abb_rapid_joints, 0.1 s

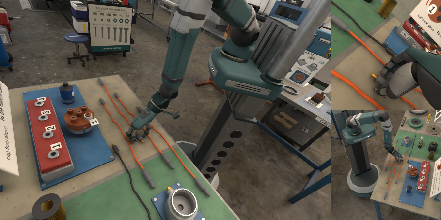R joints -42 60 120 -37 3, 396 324 837, -2 3 -100, 78 63 0, 29, tips 15 25 124, 21 69 125, 4 69 125. Torso joints 780. Base. Camera 356 800 1403, -6 -77 -63, -97 -10 21
MoveAbsJ [-41.8,60.3,119.6,-37.1,3.4], vmax, fine, tool0;
g_MoveTo 28.8;
Set_thumb [15.3,25.1,124.4];
Set_index [21.1,68.8,125.3];
Set_middle [4.1,68.9,125.2];
Set_torso [779.7];
Set_base [0.0,0.0,0.0];

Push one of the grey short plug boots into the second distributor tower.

MoveAbsJ [-41.9,61.7,118.6,-37.5,3.5], vmax, fine, tool0;
g_MoveTo 28.6;
Set_thumb [15.5,24.8,123.9];
Set_index [21.1,69.0,124.9];
Set_middle [4.1,68.5,125.0];
Set_base [-0.3,0.0,0.0];
